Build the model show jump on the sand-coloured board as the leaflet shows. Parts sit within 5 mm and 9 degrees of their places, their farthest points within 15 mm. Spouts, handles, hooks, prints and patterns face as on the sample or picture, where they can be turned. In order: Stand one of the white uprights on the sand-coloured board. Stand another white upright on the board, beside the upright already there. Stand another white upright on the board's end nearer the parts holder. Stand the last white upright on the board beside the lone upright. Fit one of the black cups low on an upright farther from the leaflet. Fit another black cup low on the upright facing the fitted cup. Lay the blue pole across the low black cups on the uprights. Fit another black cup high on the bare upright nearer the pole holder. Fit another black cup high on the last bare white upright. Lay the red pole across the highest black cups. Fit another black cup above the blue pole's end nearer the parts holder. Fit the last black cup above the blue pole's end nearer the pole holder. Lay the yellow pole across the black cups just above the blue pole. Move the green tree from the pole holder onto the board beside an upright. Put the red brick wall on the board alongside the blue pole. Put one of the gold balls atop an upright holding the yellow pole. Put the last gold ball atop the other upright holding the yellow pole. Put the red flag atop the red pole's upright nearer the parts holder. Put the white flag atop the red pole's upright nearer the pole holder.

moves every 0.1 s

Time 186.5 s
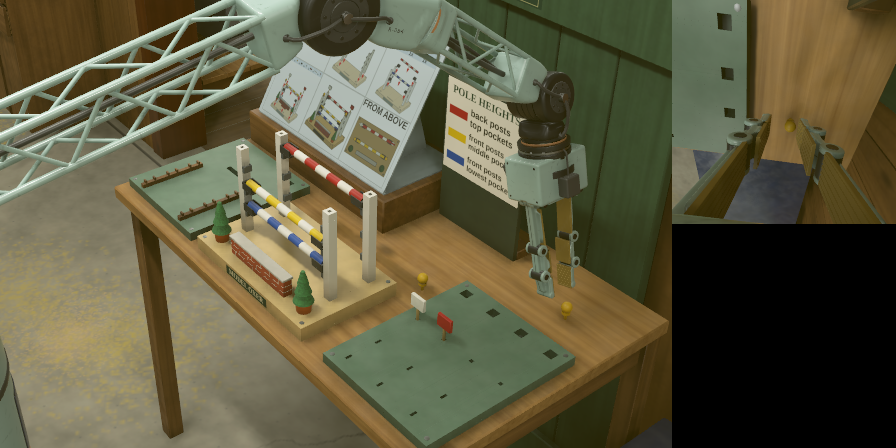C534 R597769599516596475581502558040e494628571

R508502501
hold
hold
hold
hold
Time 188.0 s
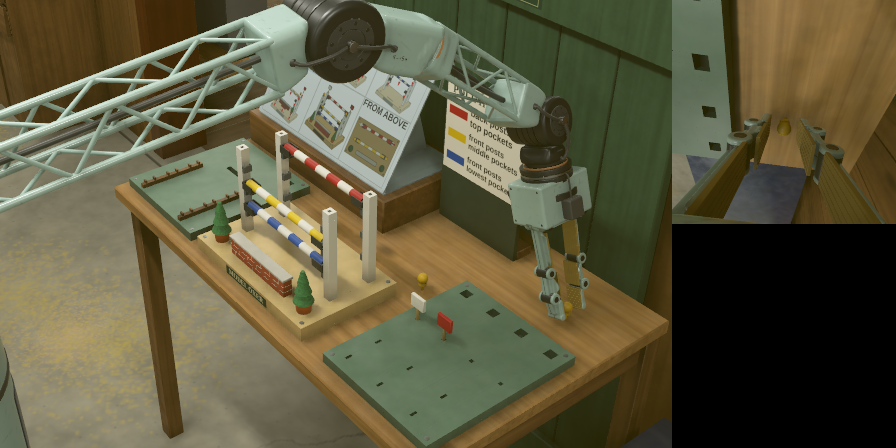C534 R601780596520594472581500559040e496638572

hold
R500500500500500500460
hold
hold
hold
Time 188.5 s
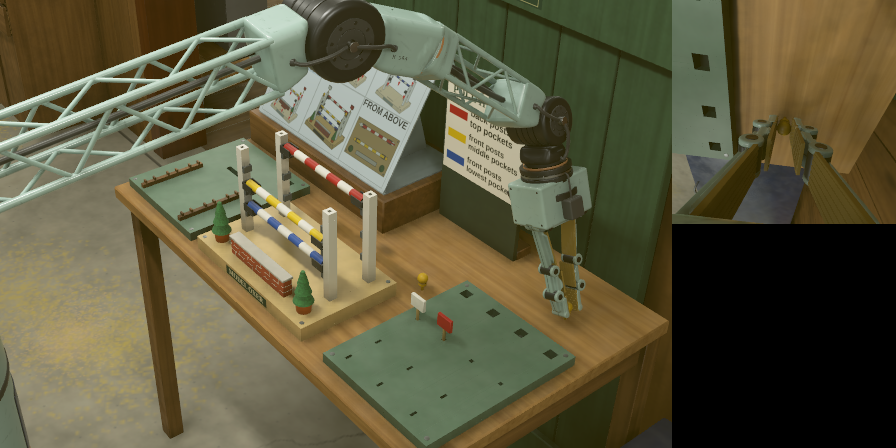C534 R601780596520594472581500559019e496638572

hold
hold
hold
hold
R500493500
R499486500
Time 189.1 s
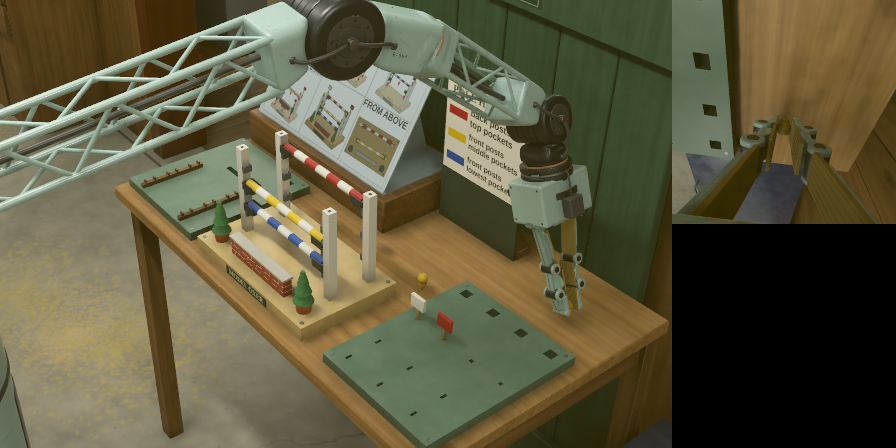C534 R601778596520594472581500559018e496637572

R496479501
R491476501
R477474502
R464475502
R456475503
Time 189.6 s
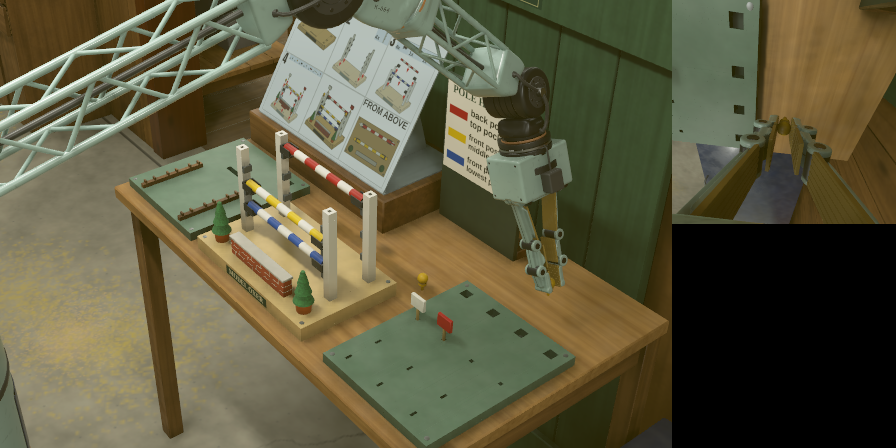C534 R589765597522594473580498560018e490618572

R453475504
R453475503
R454475503
R454475503
R453476503499501504500
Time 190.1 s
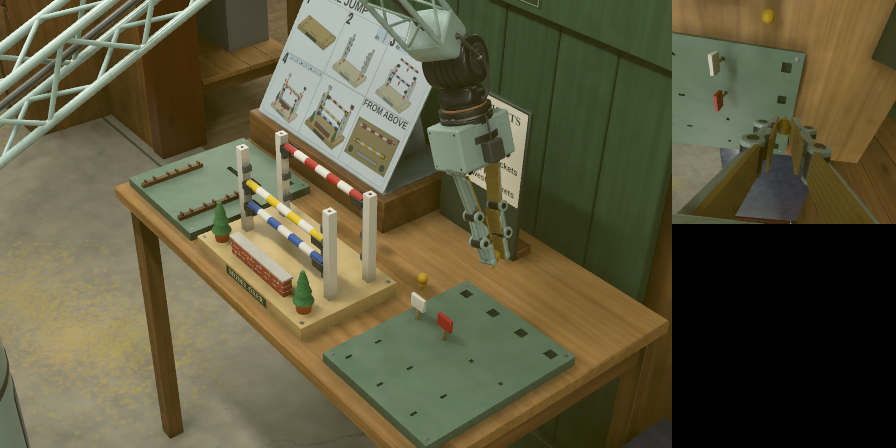C534 R564751599522594474580498560018e476592575

R453476503
R454475503
R454475504
R454476503
R453476503498501503500
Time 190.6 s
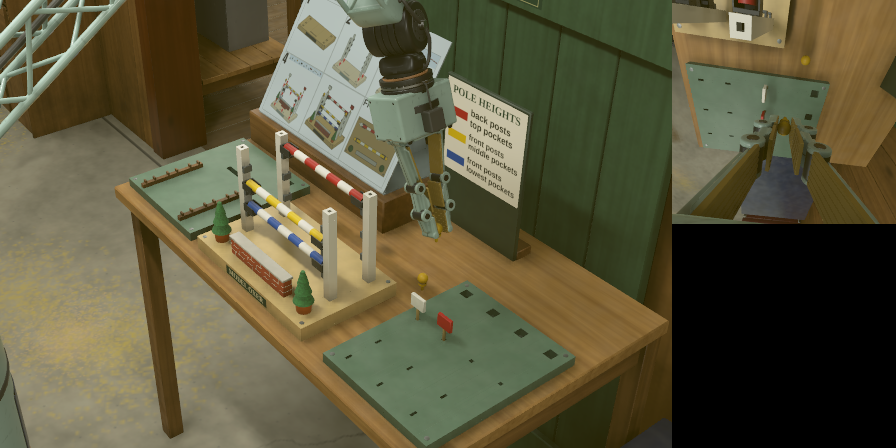C534 R538738601521594473580499560018e460572576

R454476504
R454476504
R454475503
R454475503499501503500
R454476504
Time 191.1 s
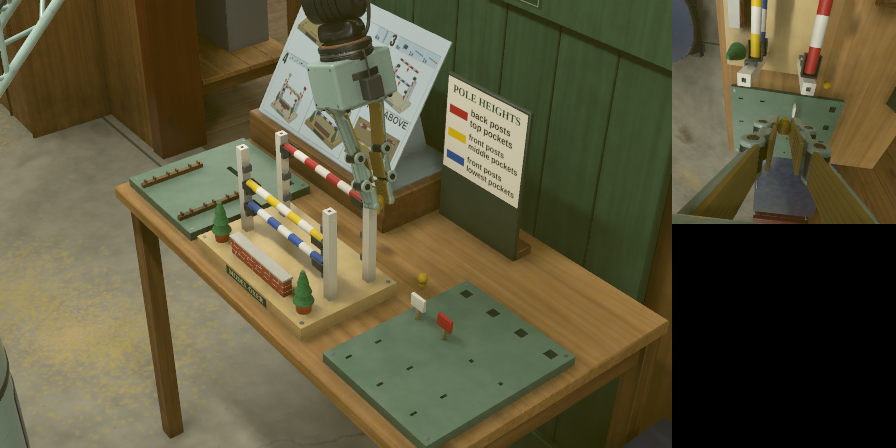C534 R513724603520594473580500559018e442555575

R455477504
R458479503
R467489502
R477500502499502503500
R489509502
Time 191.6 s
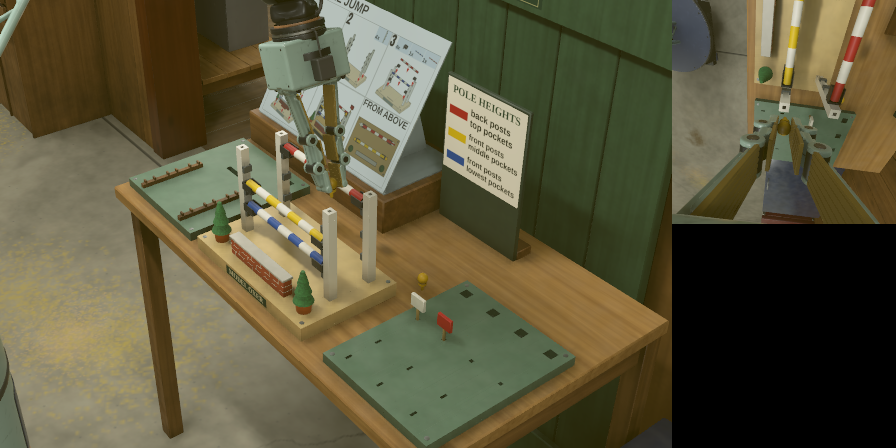C534 R495718605519594472581502558018e429546574

R497512501
R501509501
hold
hold
R499502500501499499500
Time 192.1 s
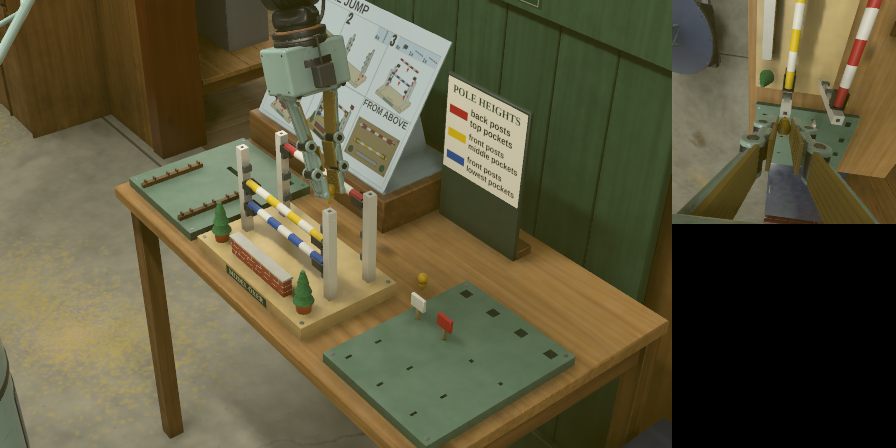C534 R495721605517594472581502558018e430548576

R499505500501500498500
R499506499
R500507500500500499500
R500507500
R500506500
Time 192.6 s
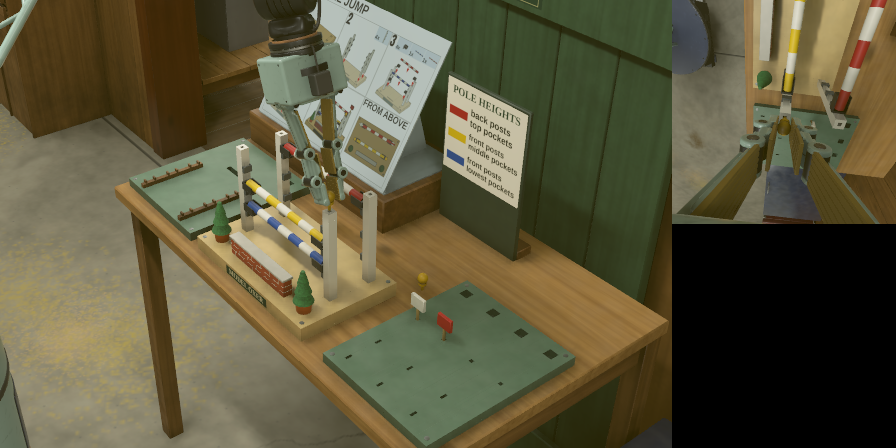C534 R494725605519594472581501558018e431549578

R500504499
R500503500
hold
hold
hold
R500503500
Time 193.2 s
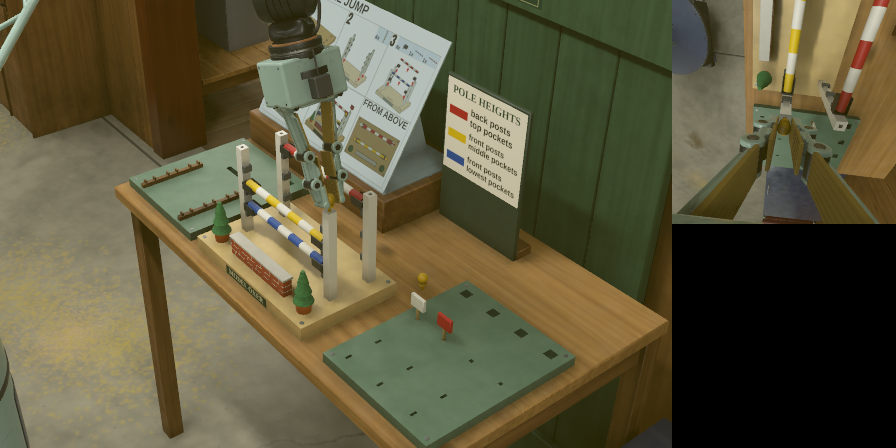C534 R494726605519594472581500558018e431550578

R500505500
R500507500
R500508500
R500508500
R500507500
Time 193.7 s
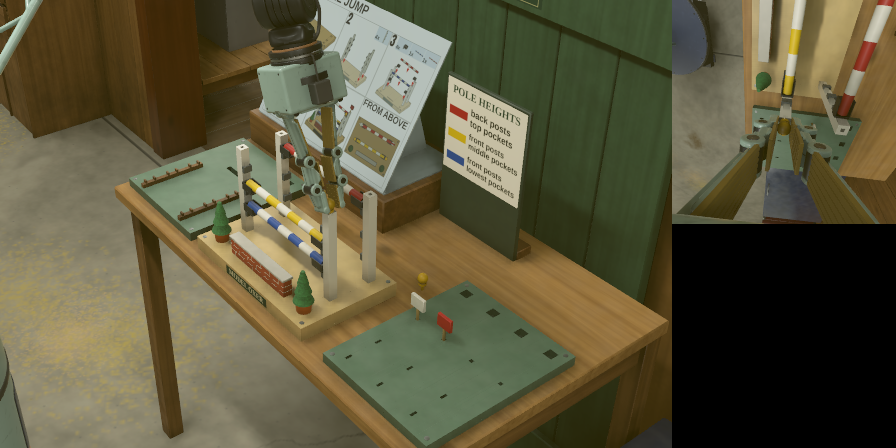C534 R494728605519594472581501558018e432551579

hold
hold
R500503500500500500512
R500501500500500500518
hold
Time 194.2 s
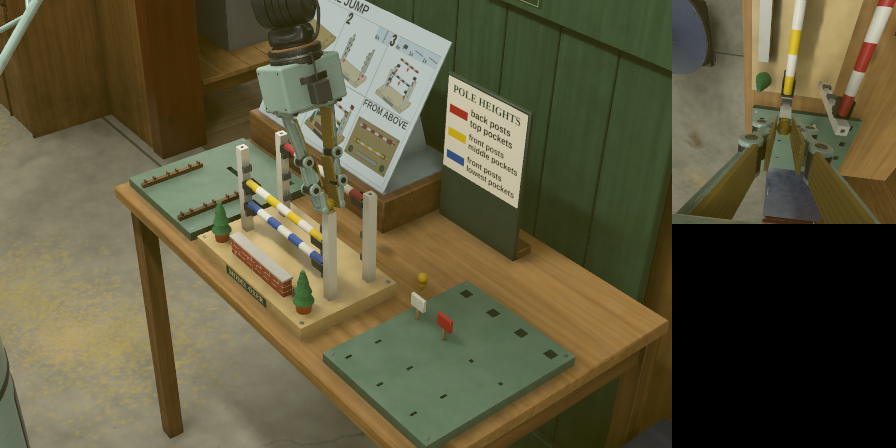C534 R494728605520594472581501558027e432551580

hold
R501500500
hold
hold
hold
R498493502
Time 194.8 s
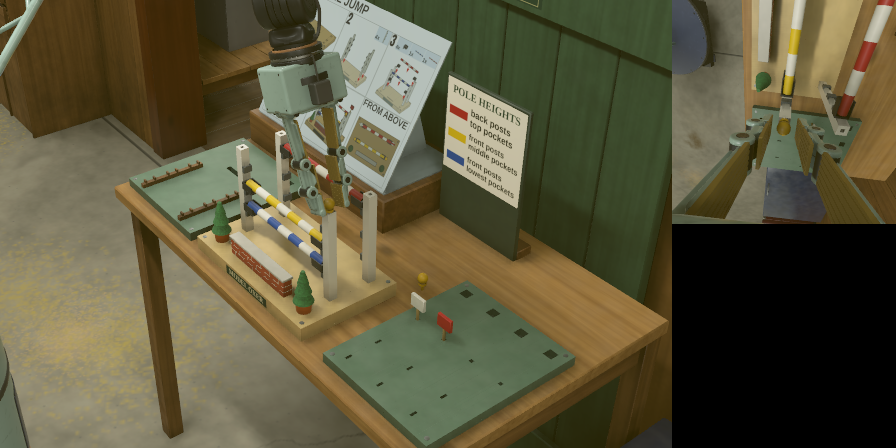C534 R494728605520594472581501558036e432552580

R497486504
R495476506
R496471507500500500504
R501474505
R509482504500502501500
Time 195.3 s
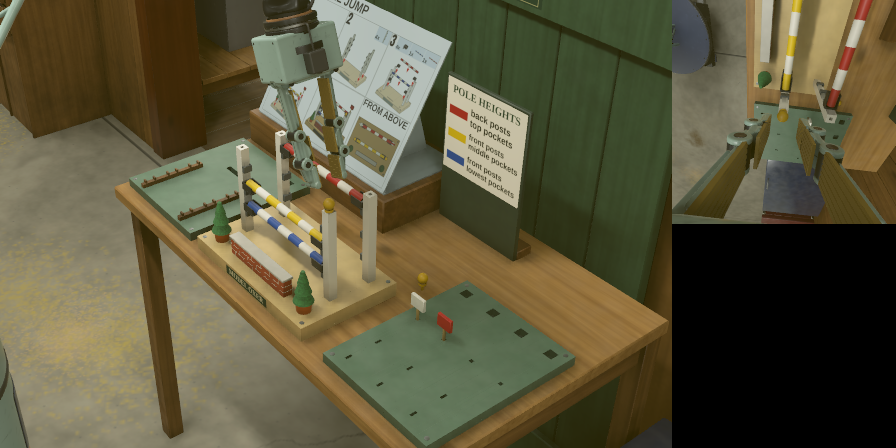C534 R493715608520594472581500558040e426545576

R523491508500504501500
R535494512499506500500
R545497515499507500500
R549499517500508500500
R552502517501508499500
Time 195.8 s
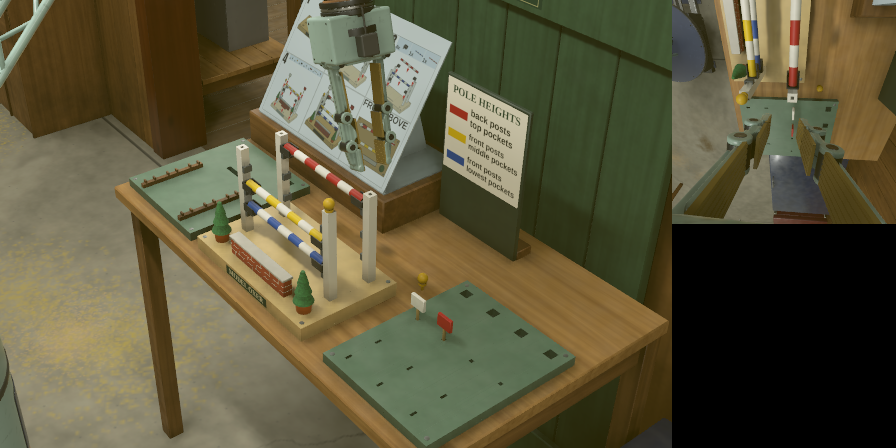C534 R515712615514594469588502547040e437554578

R552506518500508498500
R546517515500507498500
R539531513501505497500
R528543509501503497500
R517550506501502497500
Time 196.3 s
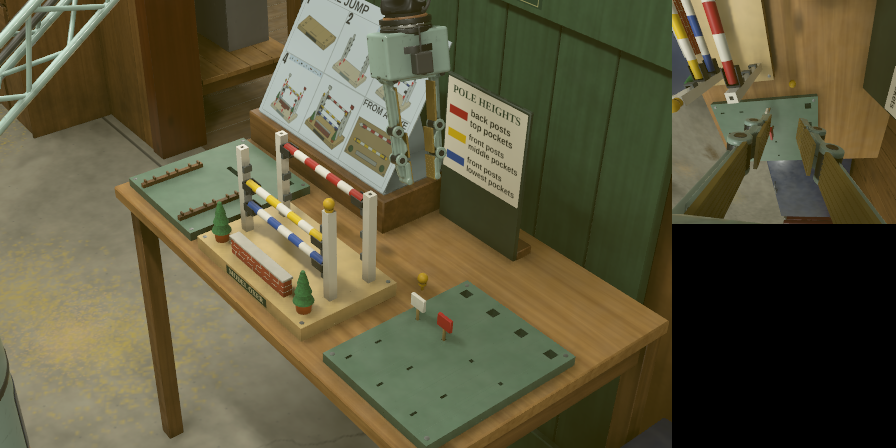C534 R536727622510594468593503536040e455575585

R508555503
R503555501
R501556501
R500556501
R499552500501500499500
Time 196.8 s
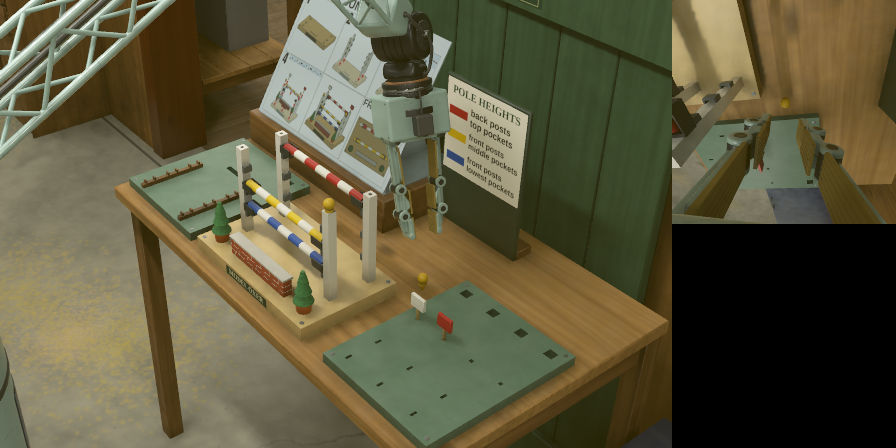C534 R537757622511594467593501536040e463594593

R499546500
R500533500
R499520500
R499508500
R500503500
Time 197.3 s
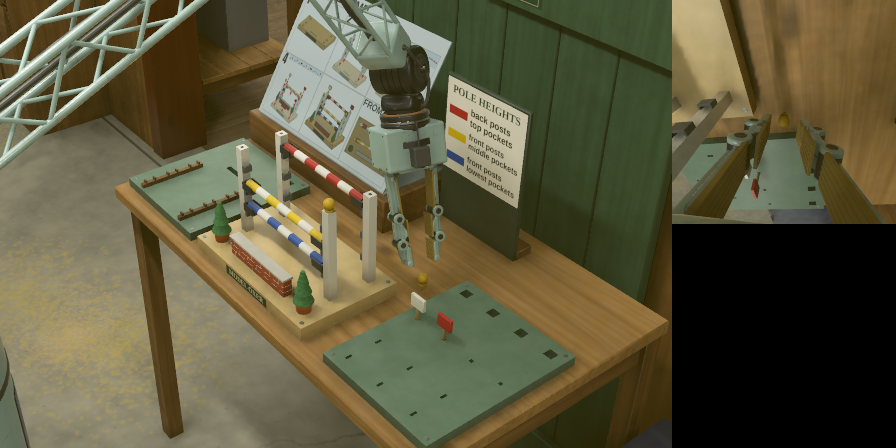C534 R537770623512594468593500536040e467604596

hold
hold
R501506498
R501512496
R502517494
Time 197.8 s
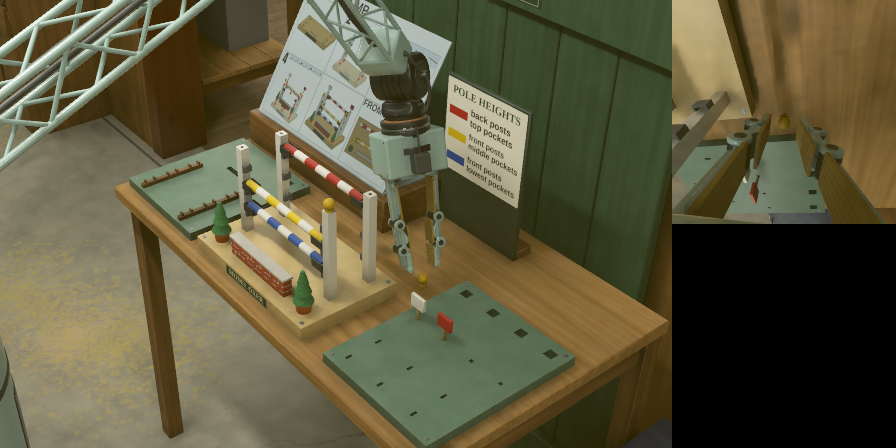C534 R537773621512594468593500536040e468605596

R503518493
R503515494
R502512496
hold
hold
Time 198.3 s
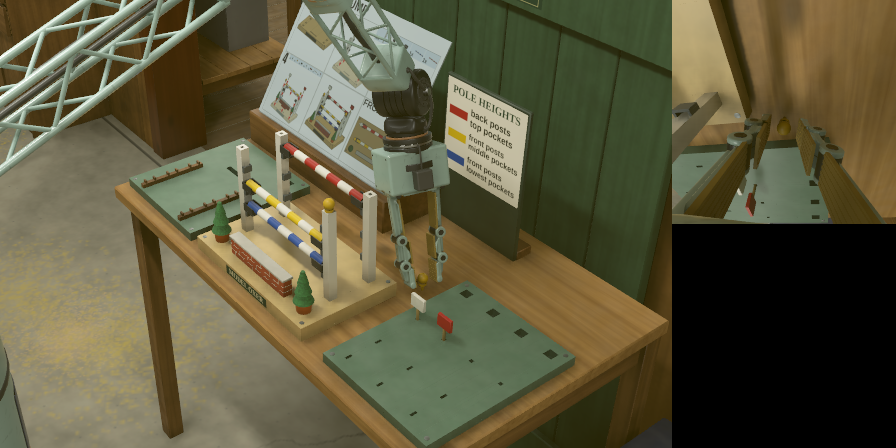C534 R538779619512594468593500536040e470610596

R500500500
R500500500500499500460
hold
hold
hold
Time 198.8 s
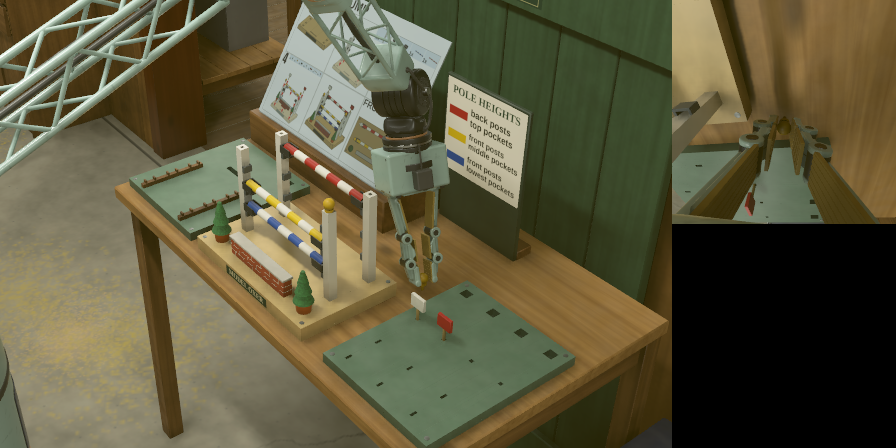C534 R538779619512594468593500537019e470610596

hold
hold
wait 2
R500494500
R499487500
R497477503
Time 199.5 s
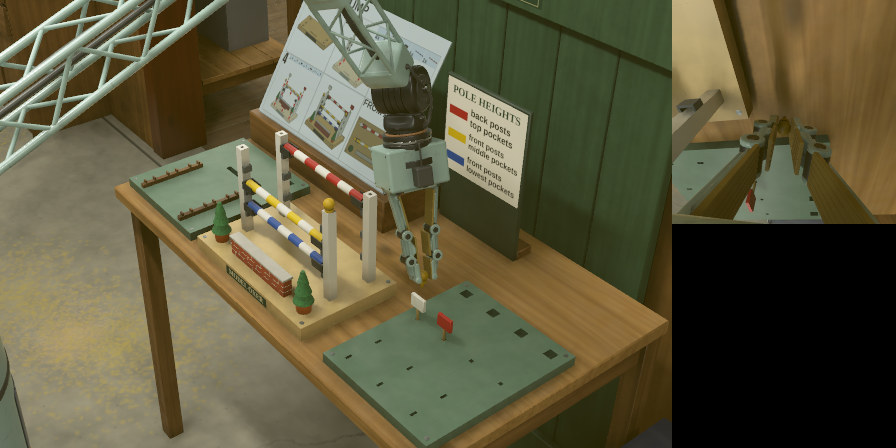C534 R538776619512594468593500537018e469607595

R495472508
R488468517
R481466526
R477465531499501500500
R477465531
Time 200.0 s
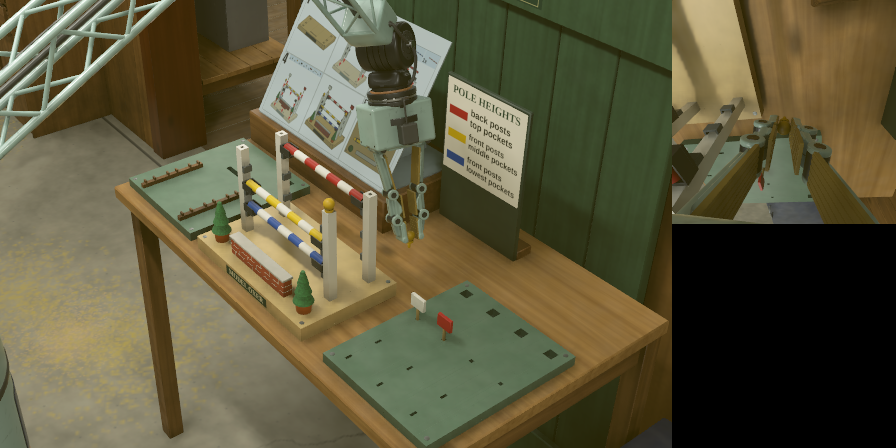C534 R531759630513594469593499537018e460596598

R477466531
R477465531500500501500
R477466531
R477466531
R476466531
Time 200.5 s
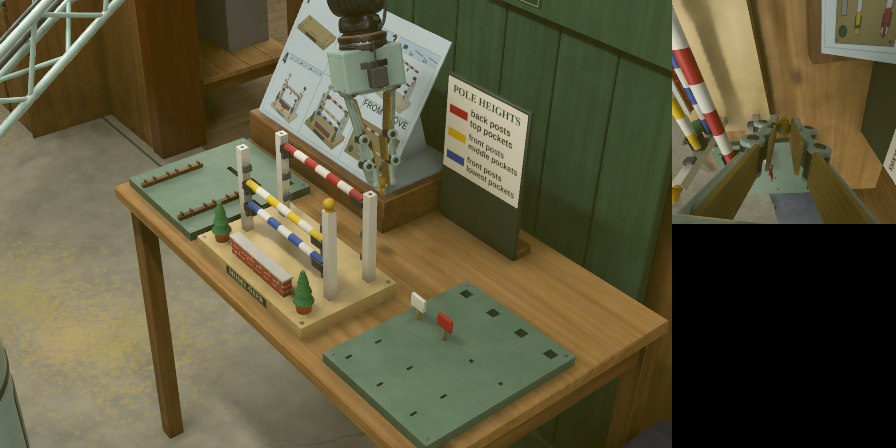C534 R518740647513594469593499537018e447586603

R475466531
R469470526500500501500
R463474521
R457477515
R453481511
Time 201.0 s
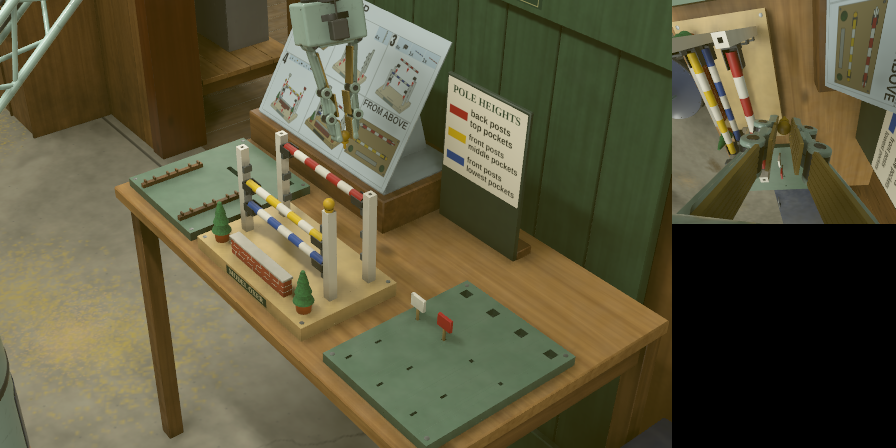C534 R500723660514594469593499537018e432577607

R451486506
R449489502
R449490499500500502500
R449492498
R449493498
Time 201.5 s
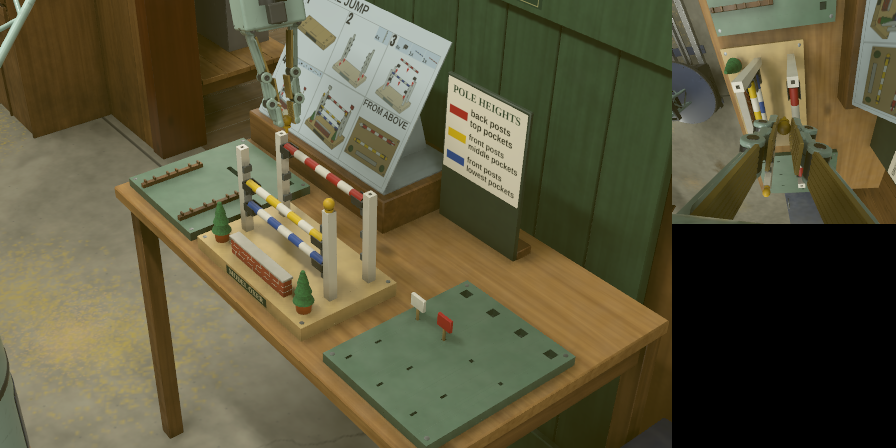C534 R472717662514594470593498538018e415564606

R451494498
R461500498
R473508499
R486514500
R495514499
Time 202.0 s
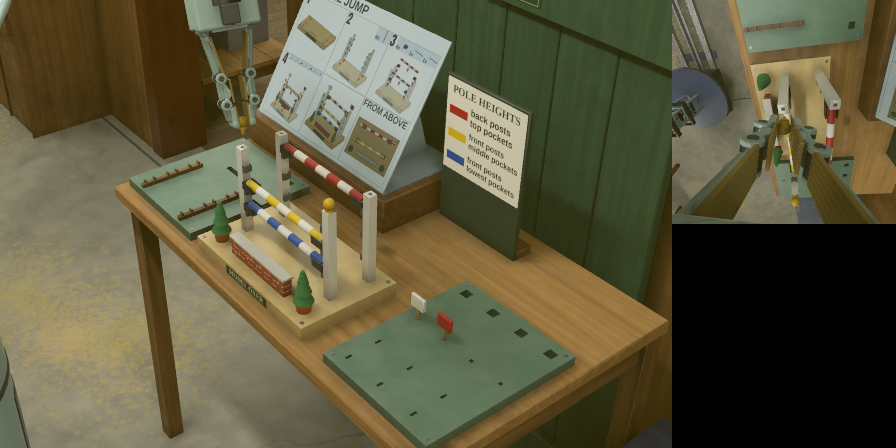C534 R453718662513594469593499537018e405560607

R500509499
hold
hold
hold
R500503500
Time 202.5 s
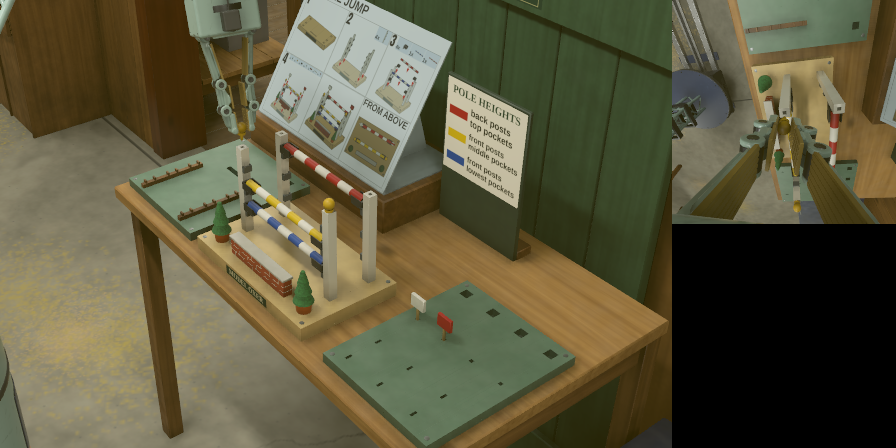C534 R453721661512594469593500537018e406561608

R500506500
R500507500
R500507500
R500506500
R500506500
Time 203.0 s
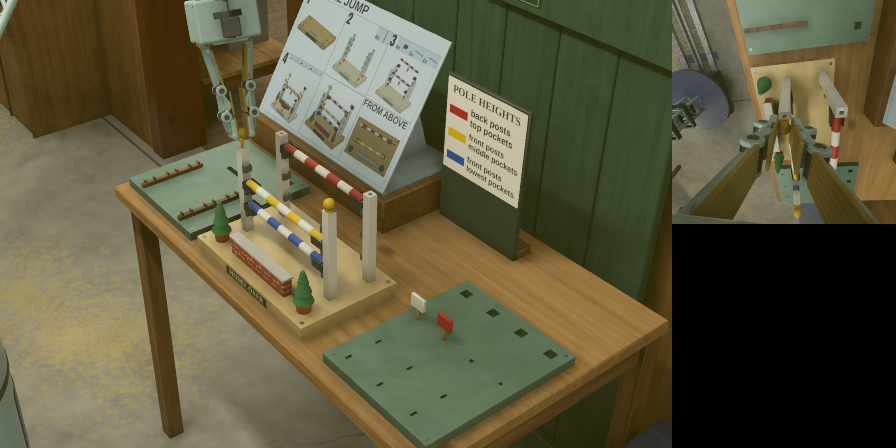C534 R453724661512594469593500537018e407563609

R500504500
R500503500
R500502500
hold
hold
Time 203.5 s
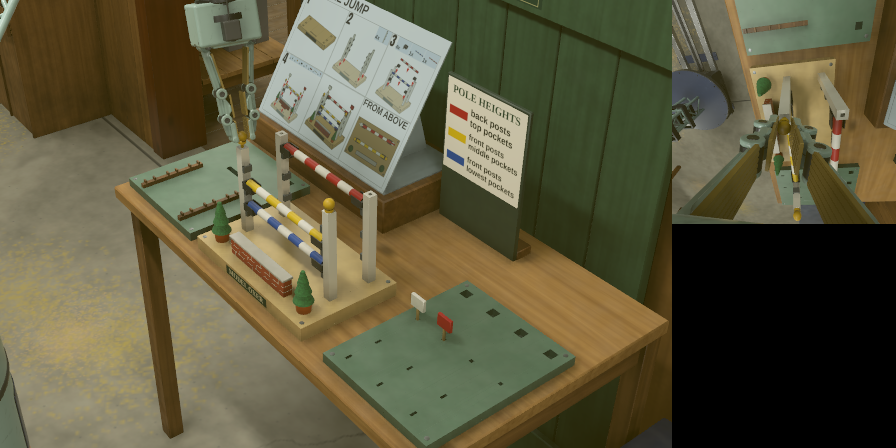C534 R453725661513594469593500537018e407564610

R500503500
R500505500
R500507500
R500508500
R500508500
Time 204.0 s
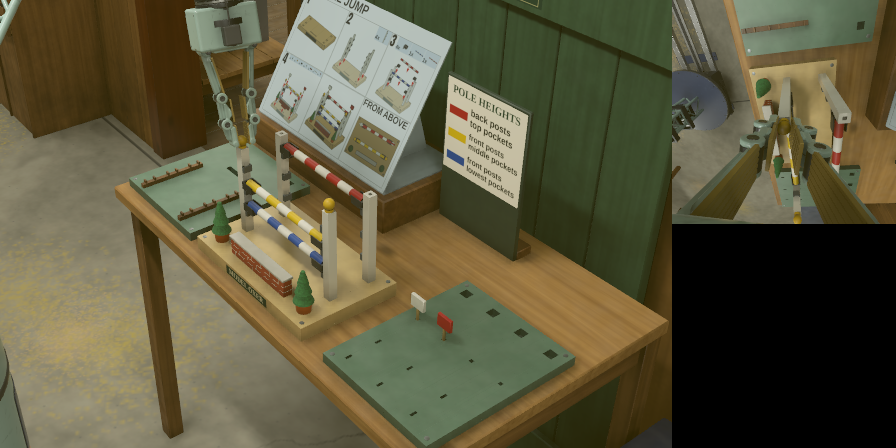C534 R453728661513594469593500537018e408565611

R500506500
R500506500
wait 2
R500503500501500500512
R500501500501500500518
R500500500
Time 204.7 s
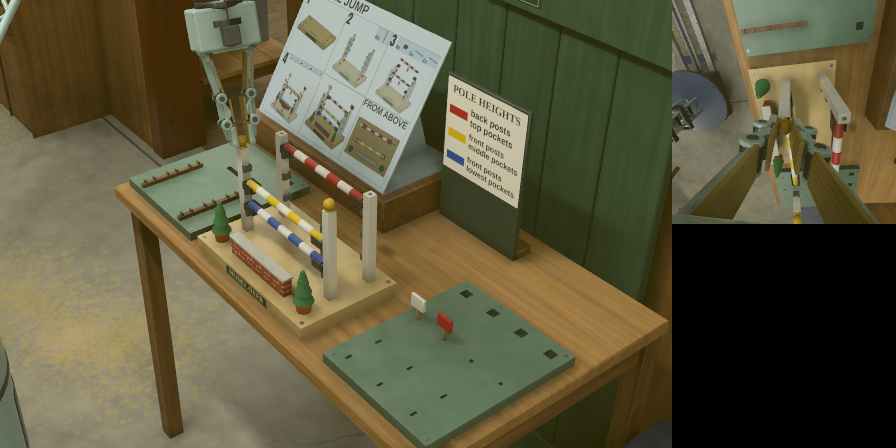C534 R453728661513594470593499537023e407565611

hold
hold
hold
hold
R499494501
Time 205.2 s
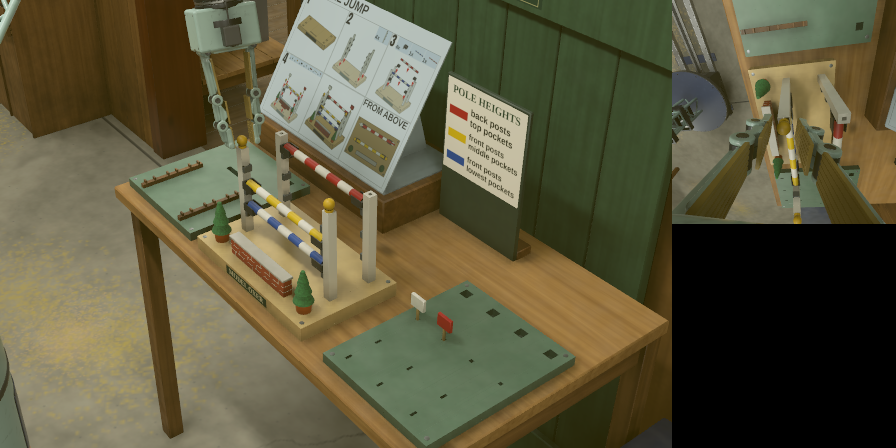C534 R453728661513594470593499537036e407565611

R499487504
R500481506500498500500
R504481505499496500493
R514488501499490500500
R525498497500484500500
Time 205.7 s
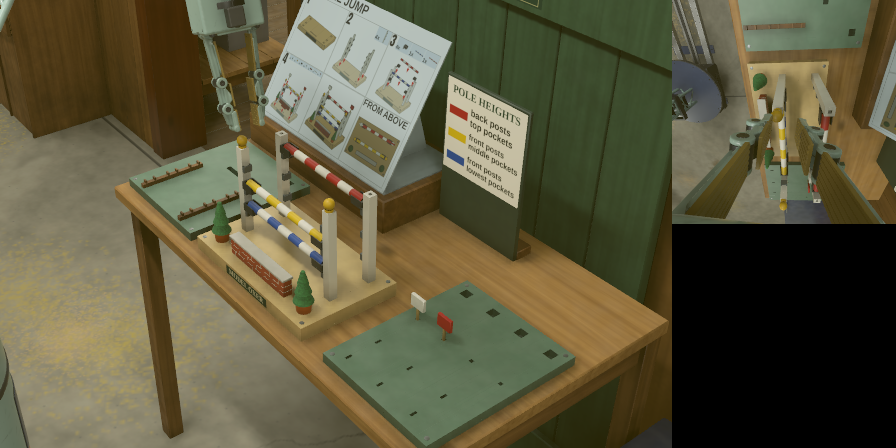C534 R457720663516594471588500547031e406561608

R537505493501477501500
R545508491501471500500
R552510489501467500500
R556511489502464500500
R558511488502463499500
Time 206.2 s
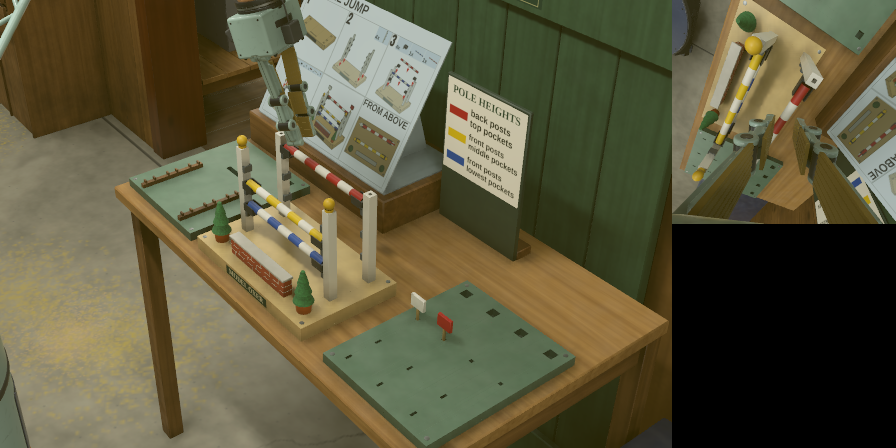C534 R484725657527595485546501589029e417560601

R555510488502464499500
R550510490501467499500
R546509490501470499500
R541508491501473499500
R536507492501477499500
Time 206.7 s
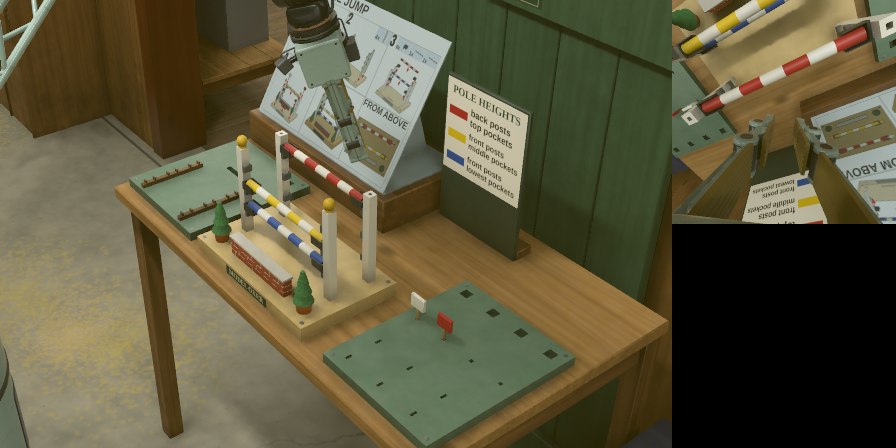C534 R509730652529596502491500600029e433560591

R531507492501479499500
R529506492501480499500
R527505491501481500500
R522507488501483500500
R517507485501484500500
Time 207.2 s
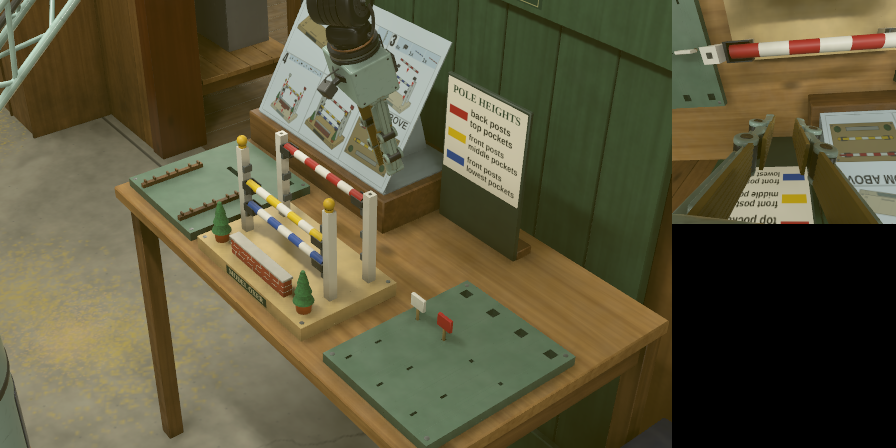C534 R523734646526596513456500590029e444563583

R514507484501484500500
R514508484500484500500
R513507483500485500500
R510508481500485500500
R508508478500484500500
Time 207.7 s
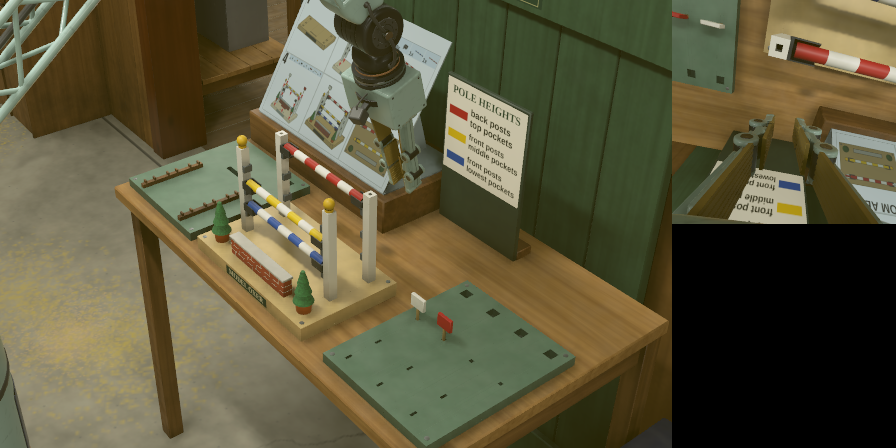C534 R530738636521596520432500573029e453565575

R508508478500484500500
R508508478500485500500
R508509477500484500500
R507510474499483500500
R507510473499482501500
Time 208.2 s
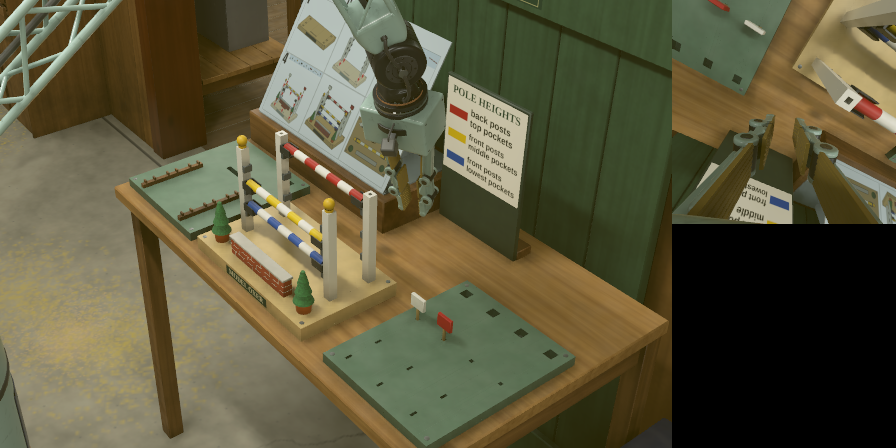C534 R534743623514596525412500548029e462566565

R507510473500482501500
R509512469500479500500
R509514463499476500500
R511515459499474500500
R512517455499471500500
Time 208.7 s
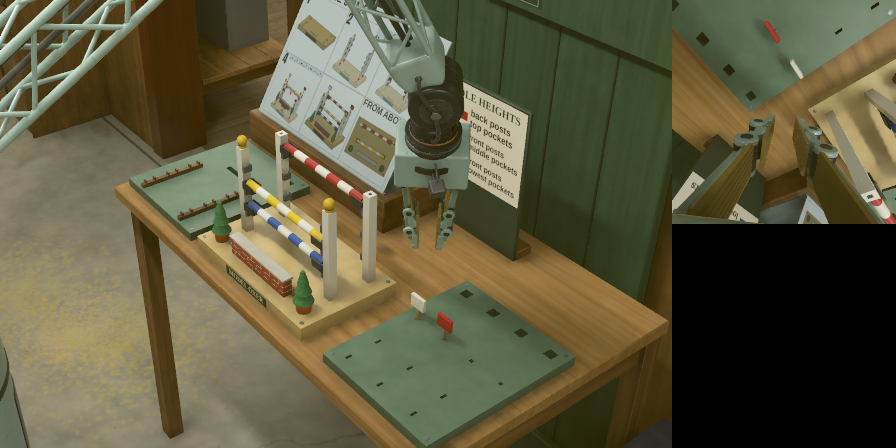C534 R539750603502596528400500506029e473572553

R514519450499467500500
R514519449499467500500
R513518452499469500500
R511515460498474500500
R508513468498479500500
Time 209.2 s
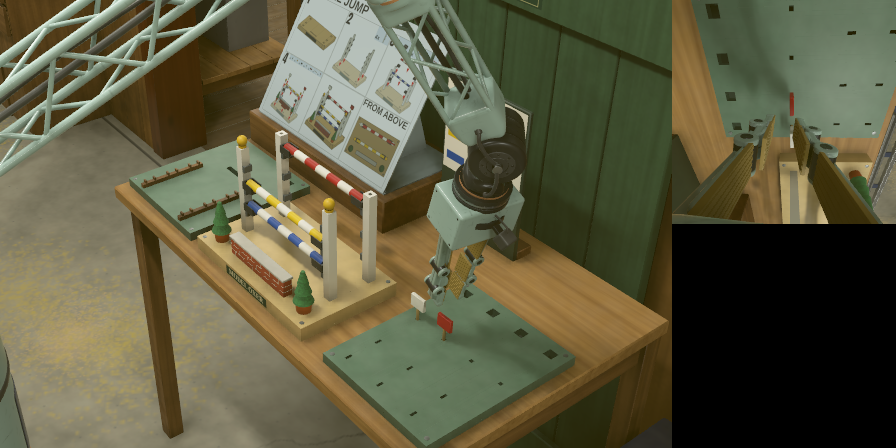C534 R545759578486596524413500451029e487583538

R505508478498486499500
R504505487499492499500
R501502494499496499500
hold
R500500501
